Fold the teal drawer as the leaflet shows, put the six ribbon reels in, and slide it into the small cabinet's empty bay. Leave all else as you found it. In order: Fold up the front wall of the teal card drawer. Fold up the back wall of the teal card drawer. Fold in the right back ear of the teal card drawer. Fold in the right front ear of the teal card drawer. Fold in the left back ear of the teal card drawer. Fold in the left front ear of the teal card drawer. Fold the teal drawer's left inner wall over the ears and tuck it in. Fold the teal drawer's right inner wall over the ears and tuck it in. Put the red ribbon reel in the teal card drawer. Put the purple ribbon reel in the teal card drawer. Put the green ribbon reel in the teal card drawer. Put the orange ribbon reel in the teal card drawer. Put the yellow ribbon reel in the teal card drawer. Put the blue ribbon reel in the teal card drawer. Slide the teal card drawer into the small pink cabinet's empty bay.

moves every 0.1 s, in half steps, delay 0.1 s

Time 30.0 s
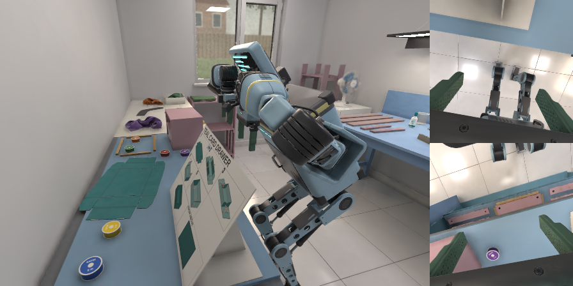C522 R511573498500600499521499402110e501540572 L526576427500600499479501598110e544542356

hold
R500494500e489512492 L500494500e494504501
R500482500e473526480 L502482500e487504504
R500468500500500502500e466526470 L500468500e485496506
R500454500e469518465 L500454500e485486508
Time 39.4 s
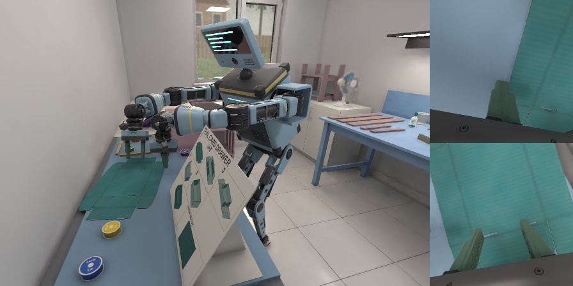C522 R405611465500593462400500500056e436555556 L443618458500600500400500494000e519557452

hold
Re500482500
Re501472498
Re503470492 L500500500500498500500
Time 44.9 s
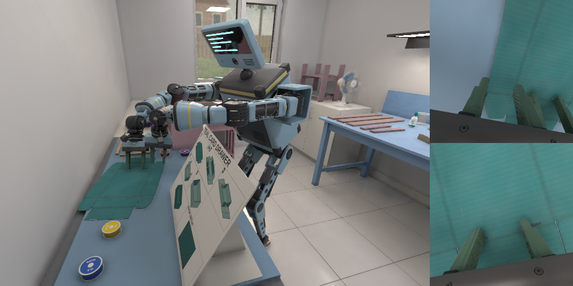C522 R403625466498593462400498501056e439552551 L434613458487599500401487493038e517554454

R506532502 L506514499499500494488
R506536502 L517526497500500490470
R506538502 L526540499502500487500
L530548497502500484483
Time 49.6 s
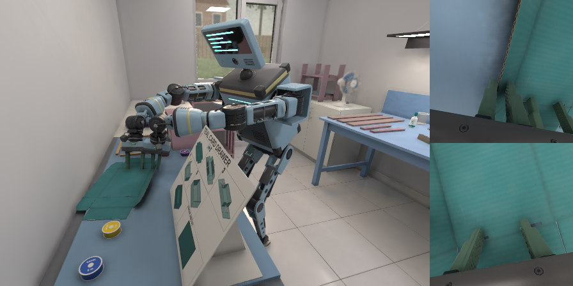C522 R402625466497592461400498501056e439552551 L430619457481598499402480494013e516559457

L471514496500500520500
R508536503 L487530498500500510500e507508487
R503516502 L487530498
R499496502503498492500 L488530496
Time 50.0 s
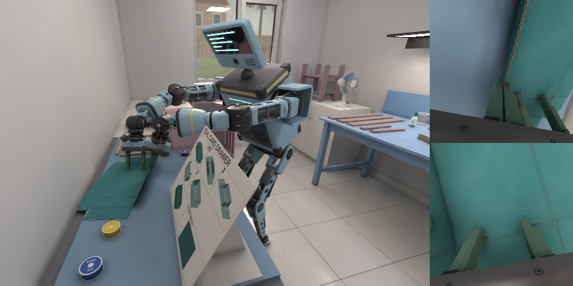C522 R402624466497592462400498501057e439553551 L426618457467594498406467495000e519559452

R491478499496500495500 L498528493501502496500
R484464495491500499500 L514528491501506488500
R491474496494500498500 L531526485500512480500
R497492498 L544526480500516473500
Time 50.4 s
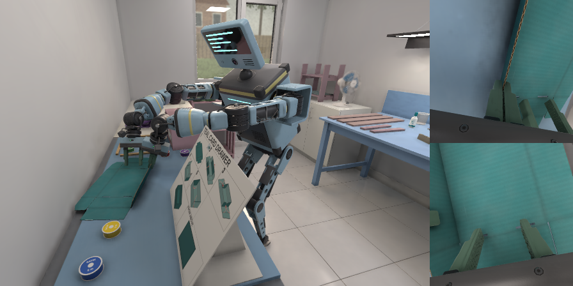C522 R400619466500591459400500500056e438551553 L426618456470595499405470498000e519558452

L553528474499520467500
L556528474497524463500
L556528474495526462500
L553530474493526465500
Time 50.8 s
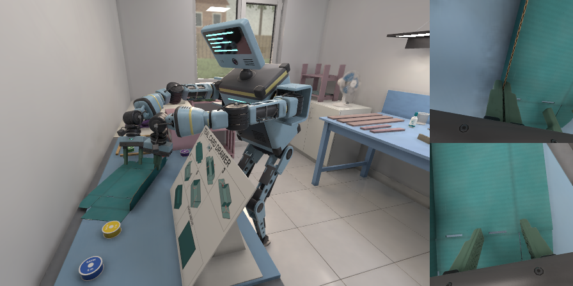C522 R400619466500591458400500500056e438550553 L435617452488599502402488514000e518558453

L552530473492528467500
L549532474491530469500
L543532475490530473500
L540532475488532476500
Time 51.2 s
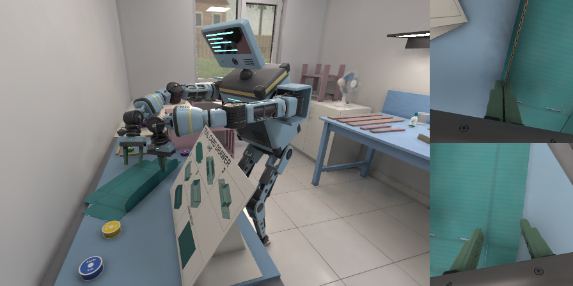C522 R401619466500591458400500500056e438550553 L444617447507600498407507535000e516557457

L536532477488534479500
L532532476487534481500
L529532481487536483500
L526532484486536485500e508502486
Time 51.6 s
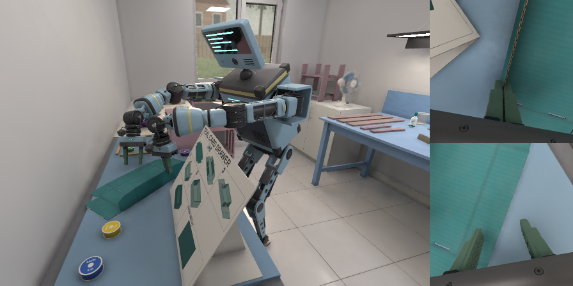C522 R401619466500591459400500500056e438550553 L450617443518598488419521555000e516557457

L527532487485534487500e510498483
L524532490487534488500
R507500500 L524532495487532491500
R518496503506498499504 L527532500487532491500
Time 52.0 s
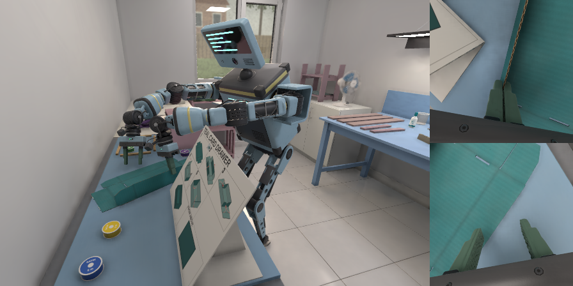C522 R401619466500591458400500500056e438550553 L454618442523594476437533571000e517555455

R528492506510496500500 L529530504487530493500
R541494505512494501507 L533530506489528495500
R549496504514494501500 L536530509492526497500
R555500503517494500504 L538528513496524499500
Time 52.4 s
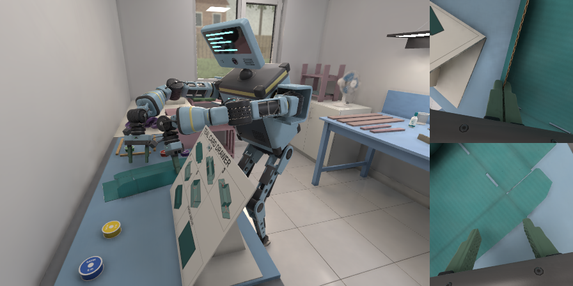C522 R408617467501594465400500497065e438545554 L460618444522590462456544578000e520552450

R557502500516494502500e510484490 L542528513502522501500e535488459
R557502500514494501500e510484490 L547528514505520504500
R557502500516494499500 L553526516509518504500
R558504498517494500500 L555526516514516505500
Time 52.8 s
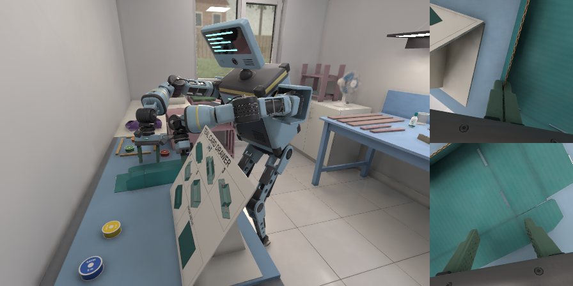C522 R421617468502597476400500493069e440540552 L468618448515589458470545584000e526548443

R557506497516494502500 L559526513518514506500
R554508497516494502500 L561526515521514508500
R557508497516494502500 L558526515523514506500
R556506494514494501500 L555526513521512505500
